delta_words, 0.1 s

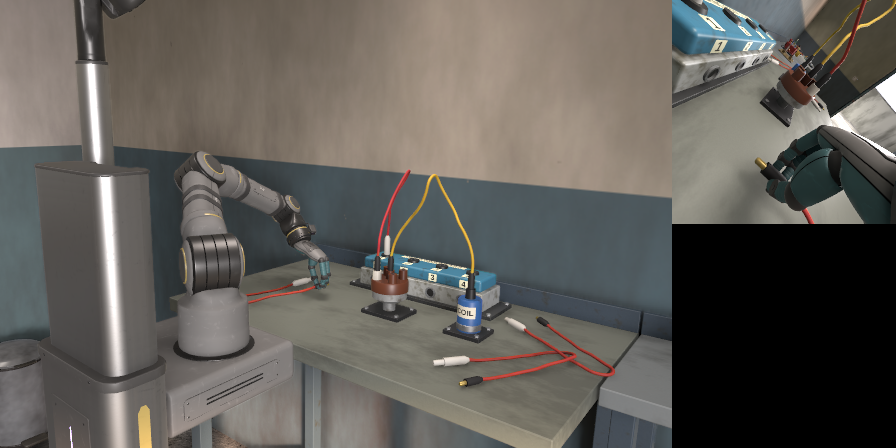R -36 427 1364, 8 99 -6, 65 -10 -76, 8, tips 13 30 103, 18 50 105, 3 51 105. Base. Camera 463, 0 19 98, 100 -1 0

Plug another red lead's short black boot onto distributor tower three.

R right 5 up 22 tipnear 9 ccw 6 tipleft 1 close 8t501512495i499491497m500495498 B500500500
